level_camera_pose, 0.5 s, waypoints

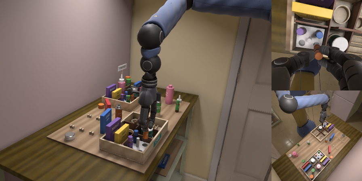R 65 429 784, 1 100 5, 34 -5 94, 6, tips 0 -14 176, 15 14 178, -15 13 177. Base. Camera 568, 2 34 94, 100 -5 0
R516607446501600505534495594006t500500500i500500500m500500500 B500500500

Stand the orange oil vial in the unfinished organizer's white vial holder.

R516610446500600505534496594000t500507497i500492497m500495498 B500500501
